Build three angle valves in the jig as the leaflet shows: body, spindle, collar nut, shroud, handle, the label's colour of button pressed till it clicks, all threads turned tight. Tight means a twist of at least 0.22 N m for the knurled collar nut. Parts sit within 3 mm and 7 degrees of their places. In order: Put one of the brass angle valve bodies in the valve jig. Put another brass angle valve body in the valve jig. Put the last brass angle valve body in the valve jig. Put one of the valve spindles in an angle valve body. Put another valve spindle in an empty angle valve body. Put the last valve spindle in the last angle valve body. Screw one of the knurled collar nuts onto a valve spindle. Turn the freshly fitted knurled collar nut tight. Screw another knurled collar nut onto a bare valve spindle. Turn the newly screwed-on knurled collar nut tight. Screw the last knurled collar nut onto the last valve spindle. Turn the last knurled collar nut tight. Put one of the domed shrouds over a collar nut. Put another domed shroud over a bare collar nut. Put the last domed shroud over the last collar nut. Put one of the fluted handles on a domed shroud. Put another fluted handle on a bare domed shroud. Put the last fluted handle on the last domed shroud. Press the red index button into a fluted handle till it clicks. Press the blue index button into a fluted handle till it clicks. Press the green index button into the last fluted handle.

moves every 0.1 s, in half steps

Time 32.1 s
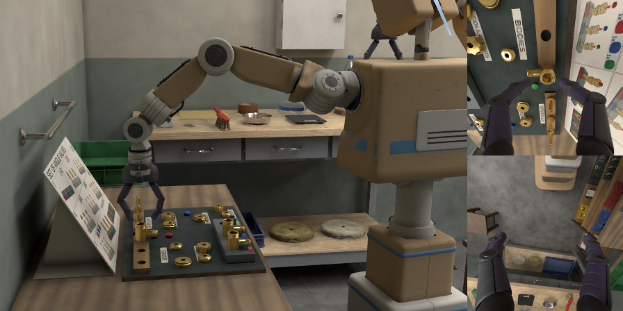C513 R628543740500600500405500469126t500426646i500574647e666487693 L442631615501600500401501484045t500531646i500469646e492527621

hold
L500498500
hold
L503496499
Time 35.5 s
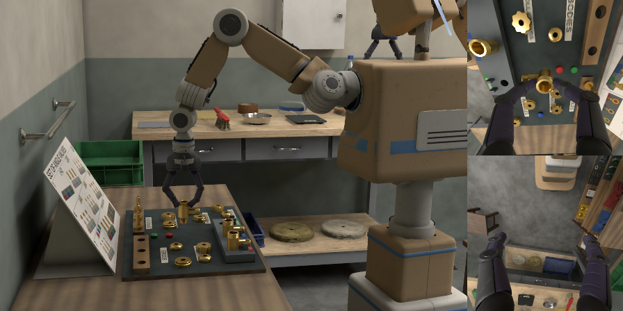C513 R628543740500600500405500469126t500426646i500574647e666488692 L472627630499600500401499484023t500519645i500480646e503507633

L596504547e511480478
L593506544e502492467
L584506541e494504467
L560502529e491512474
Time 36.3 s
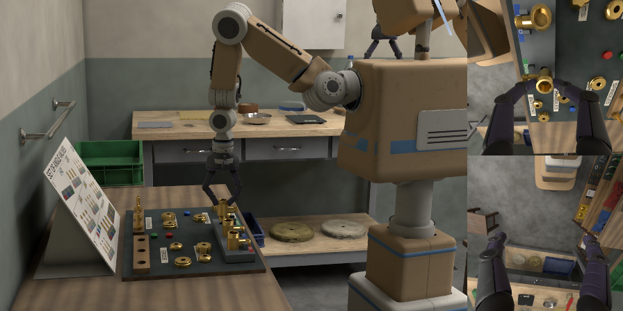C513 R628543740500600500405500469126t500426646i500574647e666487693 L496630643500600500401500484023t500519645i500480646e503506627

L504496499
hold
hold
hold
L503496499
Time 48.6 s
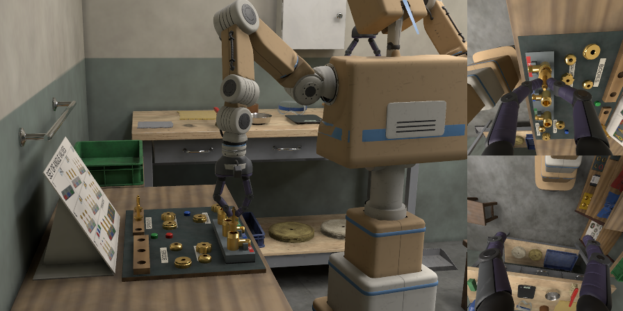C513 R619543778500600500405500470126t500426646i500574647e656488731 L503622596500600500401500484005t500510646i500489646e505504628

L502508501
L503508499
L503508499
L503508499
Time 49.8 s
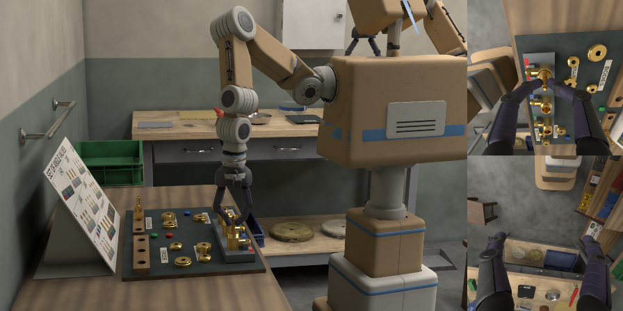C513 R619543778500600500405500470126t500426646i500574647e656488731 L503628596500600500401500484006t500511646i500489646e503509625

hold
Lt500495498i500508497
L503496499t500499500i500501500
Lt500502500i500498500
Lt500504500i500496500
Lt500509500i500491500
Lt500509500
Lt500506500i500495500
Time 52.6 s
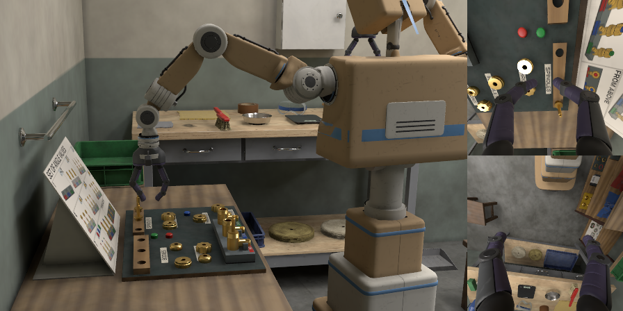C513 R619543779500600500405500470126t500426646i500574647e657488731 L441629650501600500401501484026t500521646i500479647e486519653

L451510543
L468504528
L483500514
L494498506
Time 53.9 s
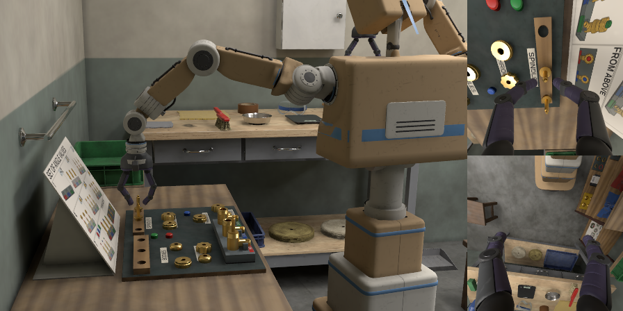C513 R619543778500600500405500470126t500426646i500574647e657488731 L432636658500600500401500484026t500521646i500479647e482530657

L503522497
L504514499t500495500i500505500
Lt500495500i500505500
L503498499t500495500i500505500
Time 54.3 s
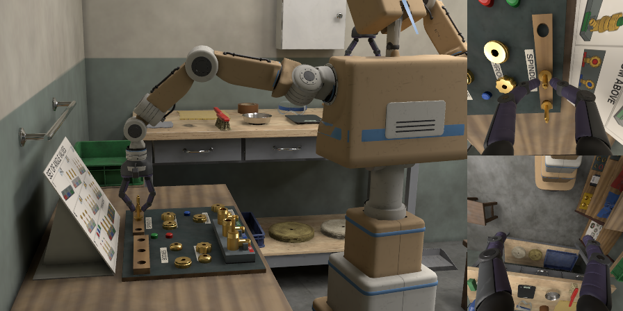C513 R619543778500600500405500470126t500426646i500574647e657488731 L432640658500600500401500484014t500515646i500485647e482533656

Lt500495500i500505500
Lt500495500i500505500
Lt500499500i500501500
Lt500496498i500507497
Lt500492496i500513494
Lt500489494i500517492
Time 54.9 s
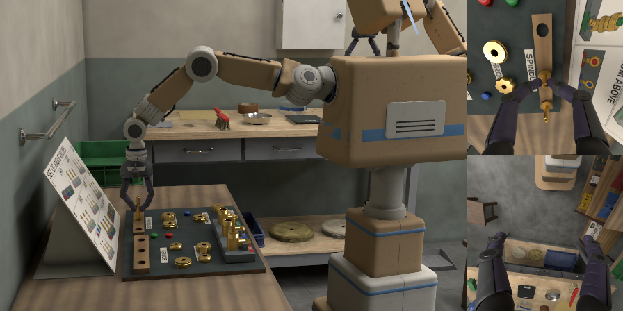C513 R619543778500600500405500470126t500426646i500574647e657488731 L432640658500600500401500484006t500511646i500489647e482533656

L505492497t500490495i500516493
L504474499t500490496i500516493
L507454498t500490496
L520446490e514452502
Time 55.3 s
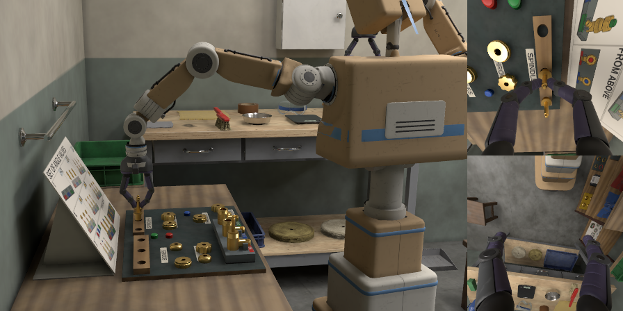C513 R618543778500600500405500470126t500426646i500574647e657488731 L432636658500600500401500484005t500510646i500489646e483529656

L538454478e517448499
L564460463
L585468451
L597472445
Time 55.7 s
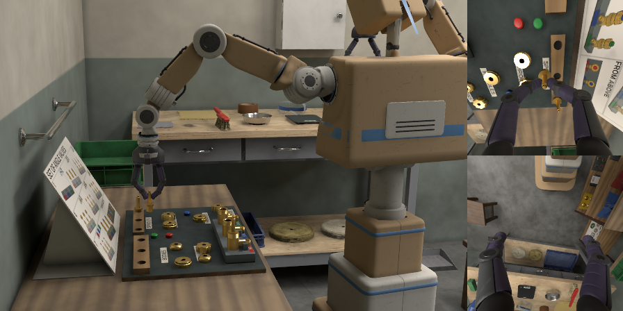C513 R619543779500600500405500470126t500426646i500574647e657488731 L444628651499600500401499484005t500510646i500489646e488516654

L600474443
L600478443
L599480445
L597482445
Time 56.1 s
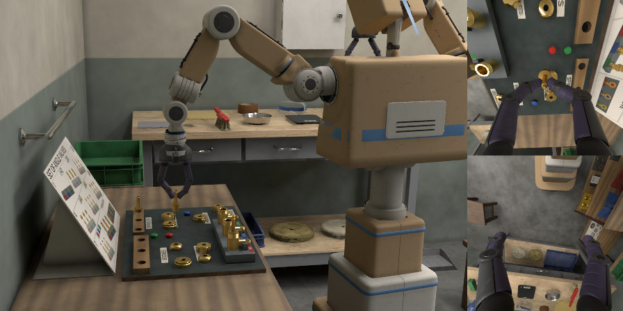C513 R619543778500600500405500470126t500426646i500574647e656488731 L465624639499600500401499484005t500510646i500489646e496505650

L597482445e524472491
L599484445
L597486445
L594490448
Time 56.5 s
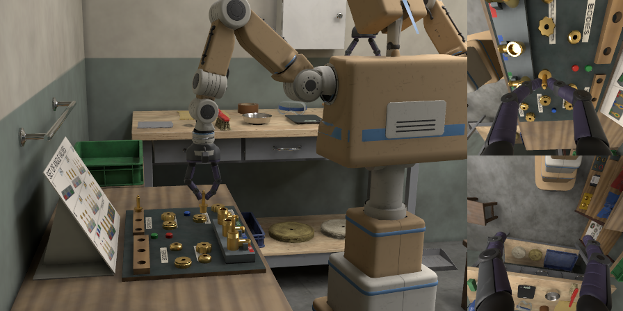C513 R619543778500600500405500470126t500426646i500574647e656488731 L485621628499600500401499484005t500510646i500489646e501499646

L585492451
L566494462
L543498476
L525500487
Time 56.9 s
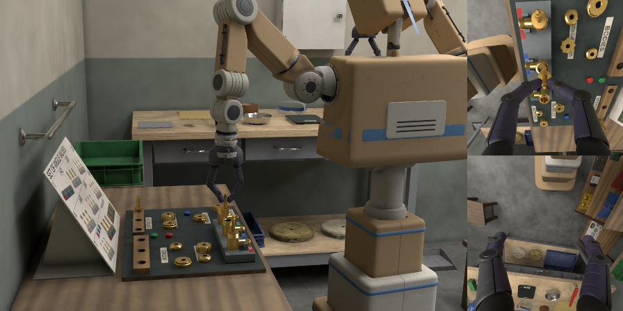C513 R619543778500600500405500470126t500426646i500574647e656488731 L498620620499600500401499484005t500510646i500489646e504498641

L513502492
hold
hold
hold
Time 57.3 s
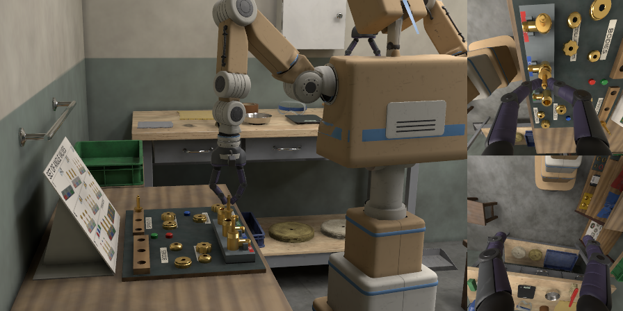C513 R619543778500600500405500470126t500426646i500574647e656488731 L500621619500600500401500484005t500510646i500489646e504498640

hold
hold
L503500499
L502504501
L502506501
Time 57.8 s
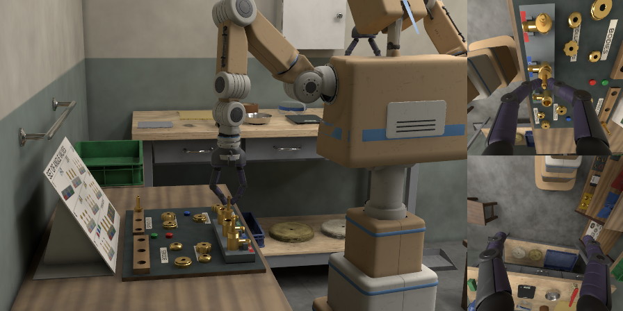C513 R619543778500600500405500470126t500426646i500574647e656488731 L500622619500600500401500484005t500510646i500489646e503499640

L502508501
L503508499
L503508499
L503508499
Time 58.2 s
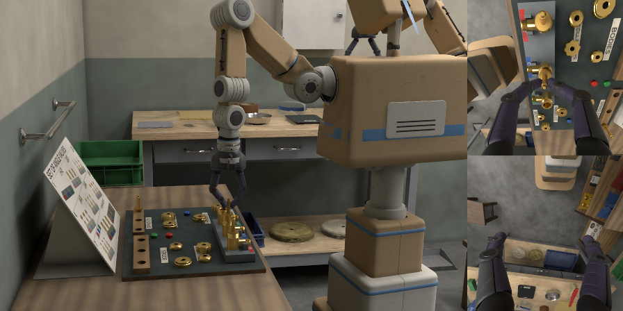C513 R619543778500600500405500470126t500426646i500574647e656488731 L500624620500600500401500484005t500510646i500489646e502501639

L503508499
L503508499
L503508499
L503508499
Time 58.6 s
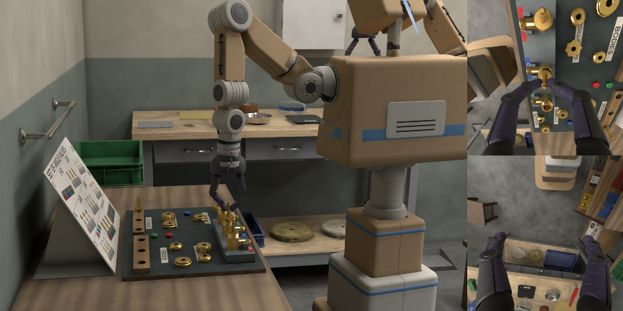C513 R619543778500600500405500470126t500426646i500574647e656488731 L500627620500600500401500484005t500510646i500489646e501503638

L503508499
L503506499
hold
hold
Lt500492497i500512495
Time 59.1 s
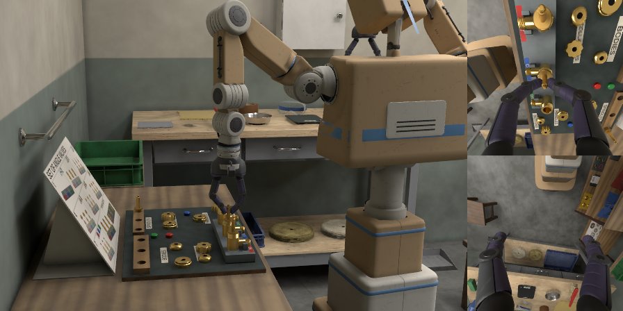C513 R619543778500600500405500470126t500426646i500574647e656488731 L500628620500600500401500484005t500511646i500489646e500504637

L503496499t500497499i500504499
Lt500501500i500499500
Lt500503500i500497500
Lt500505500i500495500
Lt500510500i500491500
Lt500508500i500493500
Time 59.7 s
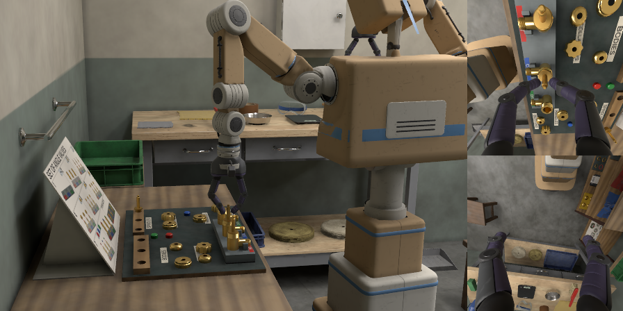C513 R619543778500600500405500470126t500426646i500574647e656488731 L500628620500600500401500484017t500517646i500484647e500504637

Lt500504500i500496500
L503492499t500501500
L502470501i500499500
L496446505
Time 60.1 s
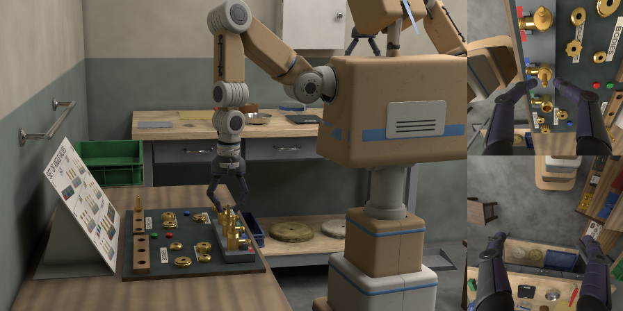C513 R619543778500600500405500470126t500426646i500574647e656488731 L500626620500600500401500484025t500521646i500480647e501502638

L477444520
L454460538
L433484554
L421504563500500500500
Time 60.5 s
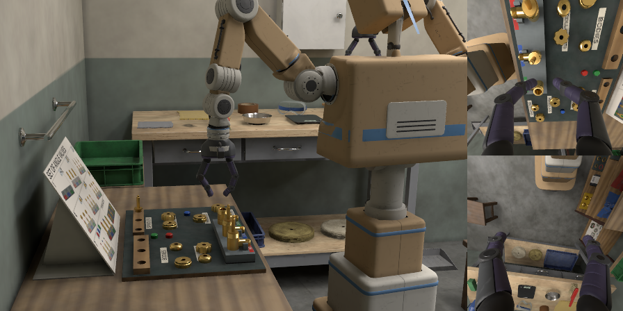C513 R619543779500600500405500470126t500426646i500574647e656488731 L491618627500600500401500484026t500521646i500479647e504496647

L418516567
L418518567
L423520566
L420520567
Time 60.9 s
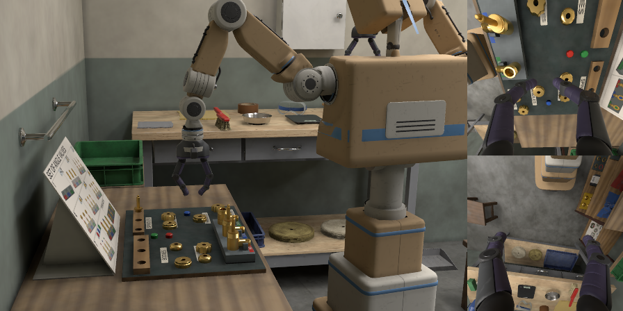C513 R619543778500600500405500470126t500426646i500574647e657488731 L473622642501600500401501484026t500521646i500479647e498501653

L421520565e466540527
L421518565
L420518567
L421516565
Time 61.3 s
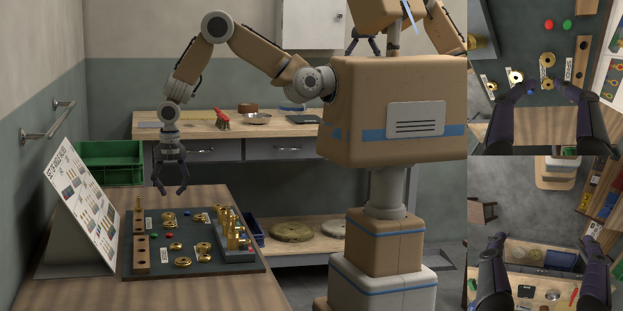C513 R619543779500600500405500470126t500426646i500574647e657488731 L455627656501600500401501484026t500521646i500479647e491510658

L421514565
L418512567
L426510563
L432506556
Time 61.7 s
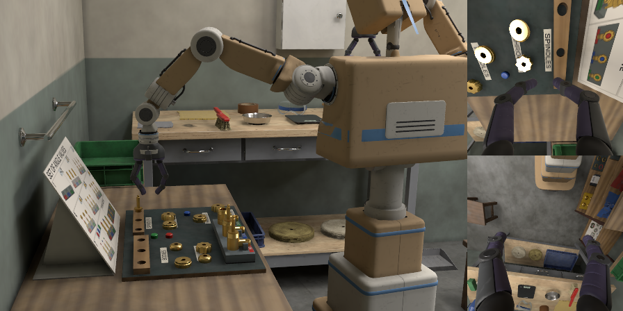C513 R619543779500600500405500470126t500426646i500574647e657488731 L438630670501600500401501484026t500521646i500479647e485522664

L449502541
L469500526
L483498514
L494498506
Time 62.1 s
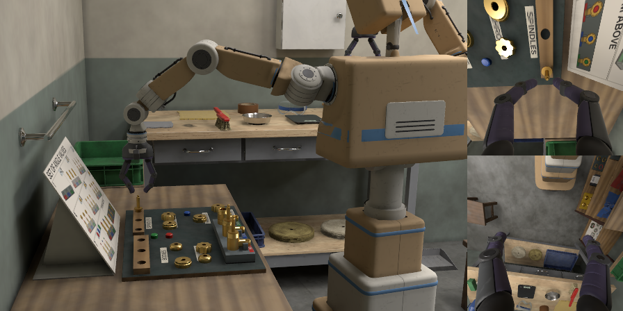C513 R619543779500600500405500470126t500426646i500574647e657488731 L430631677501600499401500484026t500521646i500479647e483530668

L499496502
hold
hold
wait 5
L505494497
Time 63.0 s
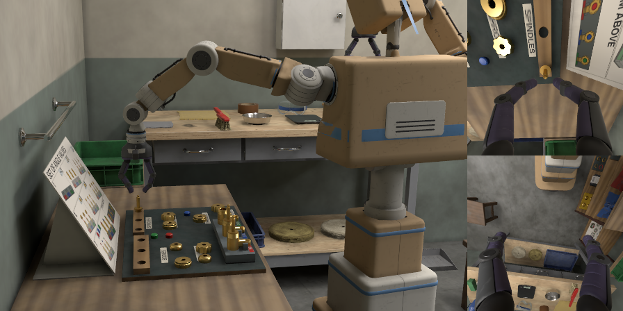C513 R619543779500600500405500470126t500426646i500574647e657488731 L429631678500600500401500484026t500521646i500479647e483530669

hold
hold
hold
L503510499
L503524499
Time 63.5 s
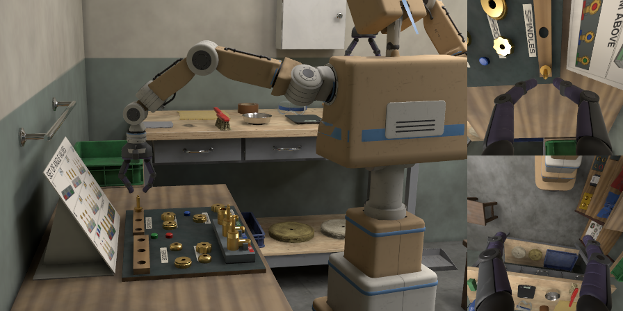C513 R619543778500600500405500470126t500426646i500574647e657488731 L429632678500600500401500484026t500521646i500479647e483531669

L503532497
L505528497t500495500i500505500
L505520497
L504512499t500495500i500505500
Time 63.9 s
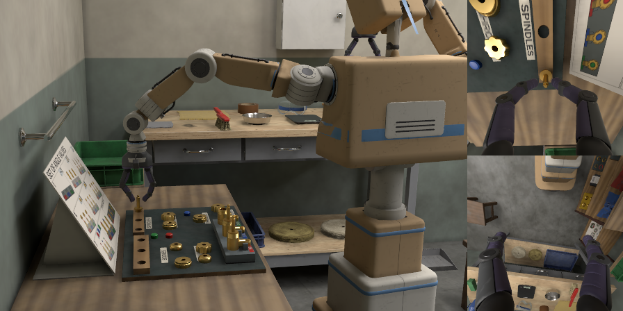C513 R619543779500600500405500470126t500426646i500574647e657488731 L429639677500600500401500484019t500518646i500482647e481536669

Lt500495500i500505500
L503498499t500495500i500505500
Lt500495500i500505500
Lt500495500i500505500
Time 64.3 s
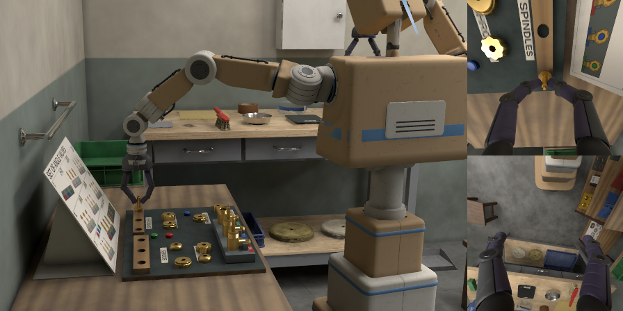C513 R619543779500600500405500470126t500426646i500574647e657488731 L429640678500600500401500484009t500512646i500487647e481537669

Lt500499500i500501500
Lt500496498i500507497
Lt500492496i500513494
Lt500489494i500517492
L504492499
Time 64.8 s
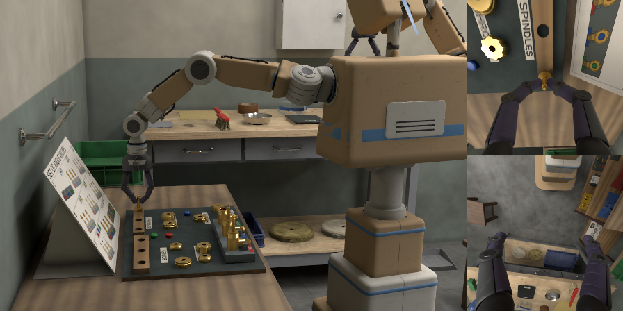C513 R619543779500600500405500470126t500426646i500574647e657488731 L429640678500600500401500484005t500510646i500489646e481537669

L504474499
L507454498t500490496
L519448491
L538454480
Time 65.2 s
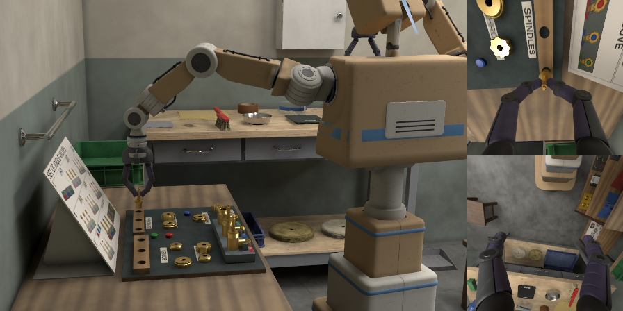C513 R619543779500600500405500470126t500426646i500574647e657488731 L430633677500600500401500484005t500510645i500489646e483530668

L563460467e520434483
L585466455e528426477
L596470448e531428474
L598474449e532438477
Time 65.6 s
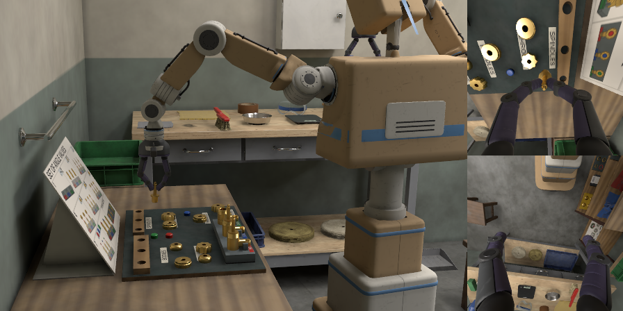C513 R619543778500600500405500470126t500426646i500574647e657488731 L446627669499600500401499484005t500510646i500489646e489514662

L600478450
L600480450
L600480450
L600482450
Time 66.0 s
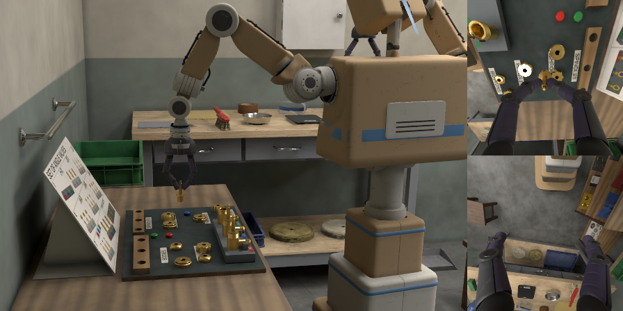C513 R619543778500600500405500470126t500426646i500574647e656488731 L466623658499600500401499484005t500510646i500489646e497502657

L598484449
L598486449e528472486
L593488452
L582492459
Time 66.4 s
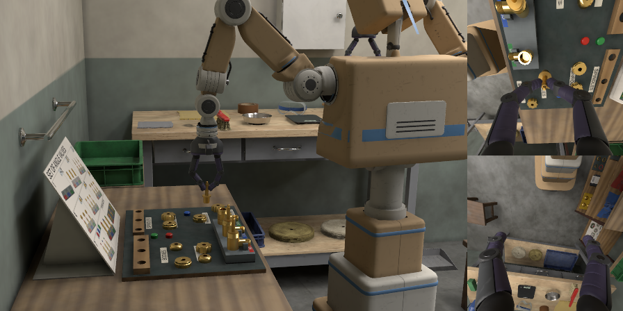C513 R619543778500600500405500470126t500426646i500574647e656488731 L486620648499600500401499484005t500510646i500489646e503496653

L563496467
L541498477
L523500488
L513500493
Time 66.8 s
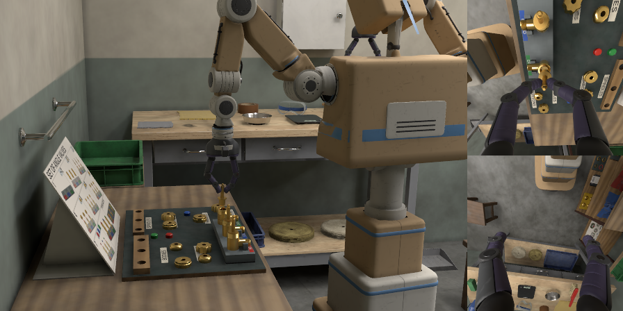C513 R619543778500600500405500470126t500426646i500574647e656488731 L495621643500600500401500484005t500510646i500489646e505495649

L508500496
hold
hold
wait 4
L501498498
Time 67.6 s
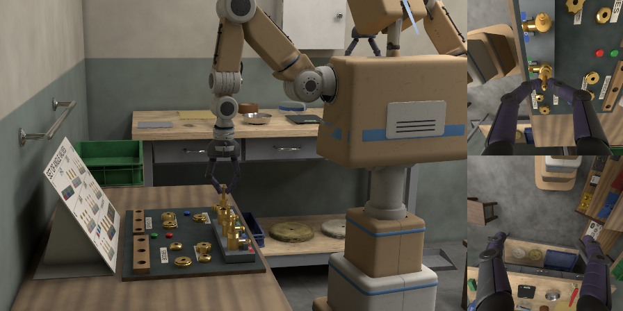C513 R619543778500600500405500470126t500426646i500574647e656488731 L496621643500600500401500484005t500510646i500489646e505495649

hold
hold
hold
L503498499
L503504499
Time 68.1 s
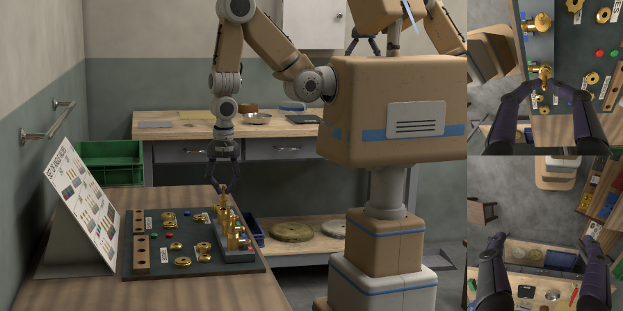C513 R619543778500600500405500470126t500426646i500574647e656488731 L496621643500600500401500484005t500510646i500489646e504495649

L503508499
L503508499
L501508498
L503508499
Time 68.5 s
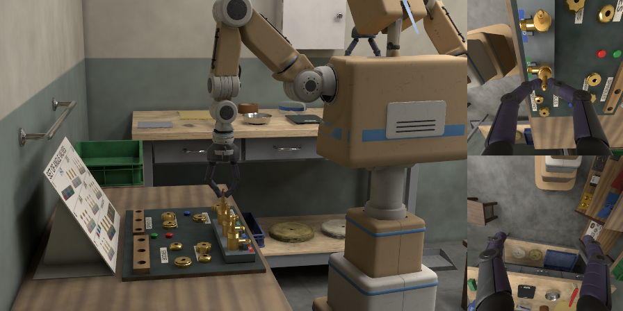C513 R619543778500600500405500470126t500426646i500574647e656488731 L496624643500600500401500484005t500510646i500489646e502497648

L503508499
L503506499
L503508499
L503508499
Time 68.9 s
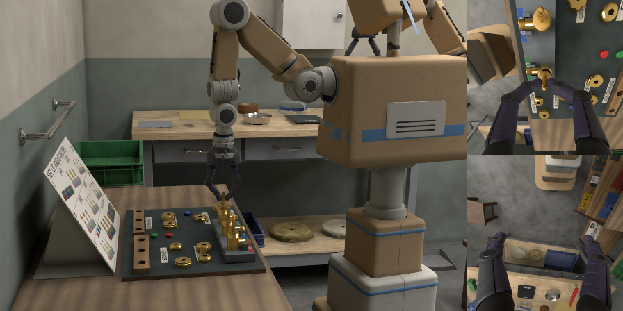C513 R619543778500600500405500470126t500426646i500574647e656488731 L496627643500600500401500484005t500510646i500489646e500500647

L503508499
L503508499
L503506499
hold
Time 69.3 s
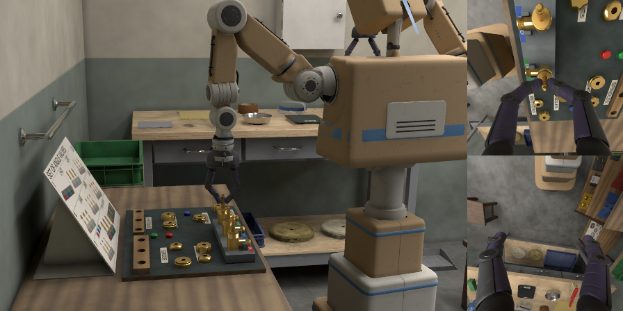C513 R619543778500600500405500470126t500426646i500574647e656488731 L496628643500600500401500484005t500510646i500489646e499502647

hold
L503498499t500492497i500512495
L503496499t500497499i500504499
Lt500501500i500499500
Lt500503500i500497500
Lt500505500i500495500
Lt500510500i500491500
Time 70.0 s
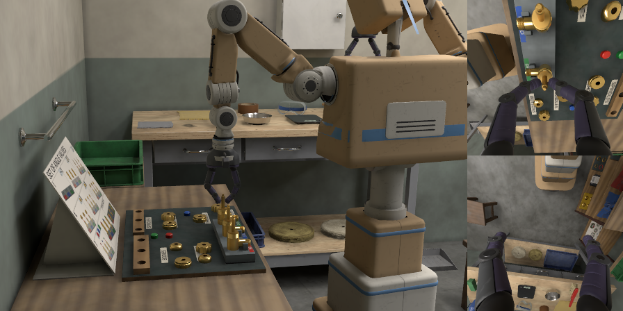C513 R619543778500600500405500470126t500426646i500574647e656488731 L496628643500600500401500484013t500515646i500485646e499501647

Lt500508500i500493500
Li500496500
L503492499t500505500i500495500
L503474497500496500500t500515500i500485500
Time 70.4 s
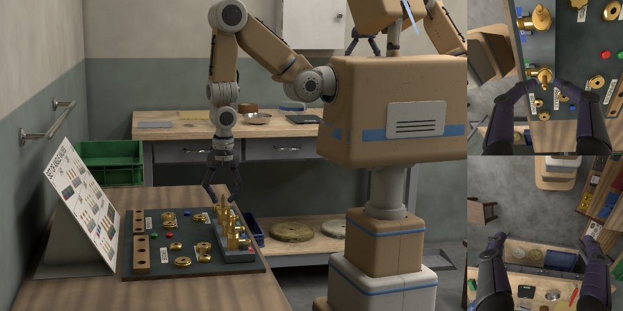C513 R619543778500600500405500470126t500426646i500574647e656488731 L496627643500600500401500484030t500524646i500478647e499501647

L502454494500492500500
L498446487502480501500
L489450474502470501500
L482466457501466498500
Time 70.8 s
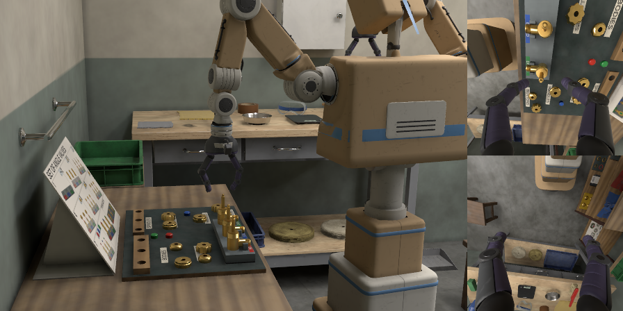C513 R619543779500600500405500470126t500426646i500574647e656488731 L494617639500600500405500468055t500536646i500465647e507493648

L479482447501464498500
L478494445500464500500e493510481
L478502443500464500500
L478508443498464499500
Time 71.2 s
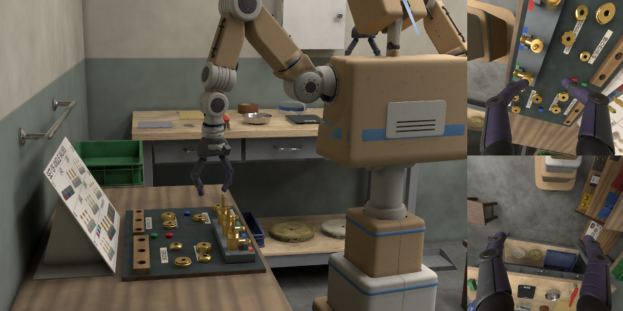C513 R619543778500600500405500470126t500426646i500574647e656488731 L488617627500600501417501444055t500536646i500465647e507494643

L480514443498464499500
L482516444499464502500
L482518444499464502500
L482518444499464502500
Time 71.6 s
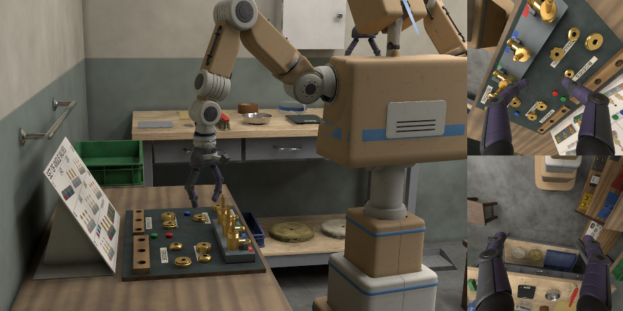C513 R619543778500600500405500470126t500426646i500574647e656488731 L484621616500600501435501424055t500536646i500465647e504500636

L481520446498464499500
L481524446498464499500
L483526447499464502500
L485526447499464502500
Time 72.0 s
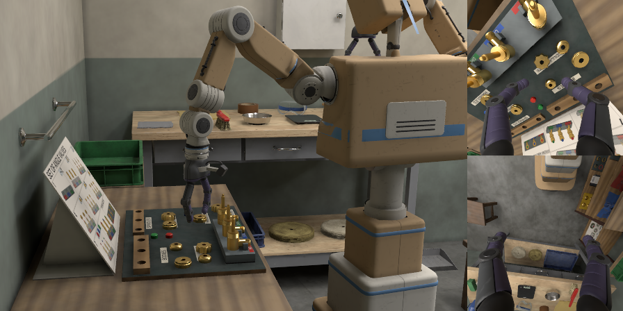C513 R619543778500600500405500470126t500426646i500574647e656488731 L479627604500600501458501409055t500536646i500465647e502507628

L485526447500464500500
L485526447498464499500
L485530449497464501500
L486532450497464501500
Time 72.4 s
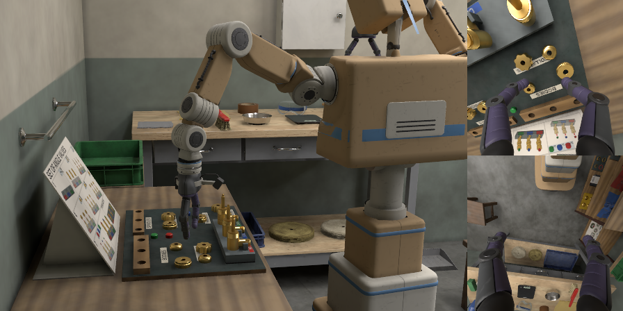C513 R619543778500600500405500470126t500426646i500574647e656488731 L476634594501600501483501401055t500536646i500465647e501516621

L488532452499466502500
L488530457499468502500
L489528461497470501500
L493520470498478499500e505536477
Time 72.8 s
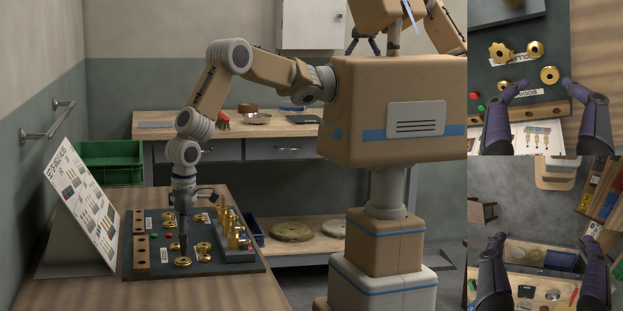C513 R619543778500600500405500470126t500426646i500574647e656488731 L473641585500600500506500400055t500536646i500465647e501526615

L497514482500486500500e508526482
L501508490499492502500e506516487
L501504496497496501500e504508493
hold
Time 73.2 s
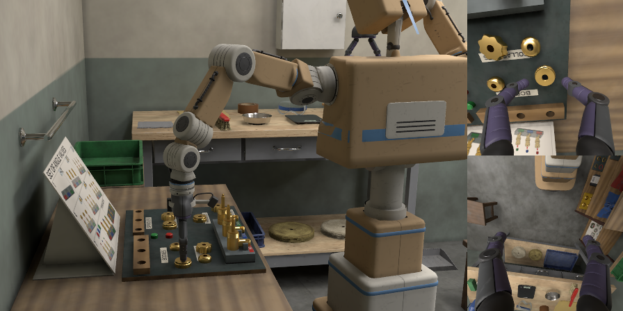C513 R619543778500600500405500470126t500426646i500574647e656488731 L472643583500600500511500401055t500536646i500465647e502529611

L502496501500498500500
L503496499
L503498499500500500500
hold
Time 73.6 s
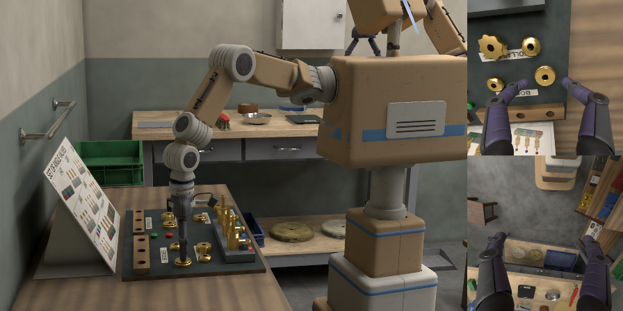C513 R619543778500600500405500470126t500426646i500574647e656488731 L472643583500600500512500401055t500536646i500465647e503530611

L503496499
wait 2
L503508499
L503520499
L500526500e504528489
